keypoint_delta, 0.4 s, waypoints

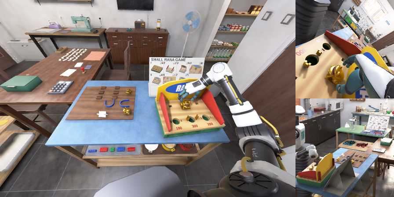R 260 451 433, -6 99 8, -99 -5 -15, 65, tips 16 7 124, 24 87 126, 6 87 125, -10 40 66, -21 39 59. Base. Head -17 41. Camera 1375, 2 72 70, 100 -2 0

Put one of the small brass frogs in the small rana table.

R492448486496497511505500509t500500500i500500500m500500500r500500500l500500500 B500500500
